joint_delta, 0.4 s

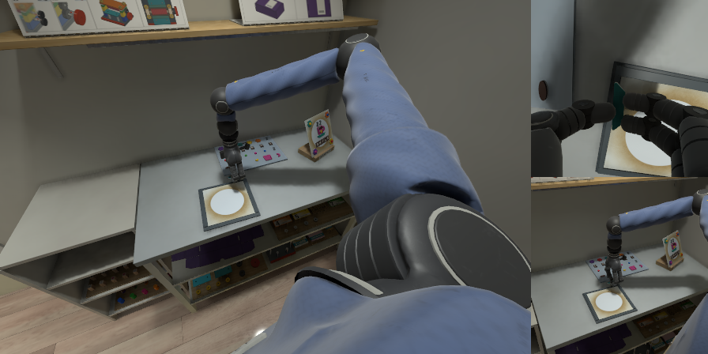R joints 105 54 -119 106 -72 4 -25, 720 -401 857, 0 0 -100, -97 26 0, 7, tips 0 -16 159, 15 13 160, -15 13 160. Torso joints 673. Camera 118 -63 1494, 54 -48 -69, -66 -75 0

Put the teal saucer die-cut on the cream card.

R491481516598499476661496t500503498i500499500m500498499 T497
